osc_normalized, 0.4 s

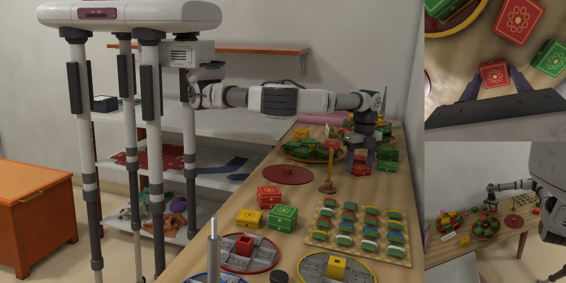R 762 49 22, 1 0 -100, 84 54 1, 64. Base. Camera 654 -1218 479, -29 91 -30, 95 31 1

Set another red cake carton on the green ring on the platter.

[0.000, 0.000, -0.018, 0.000, 0.000, 0.000, -0.05, 0.000, 0.000, 0.000]
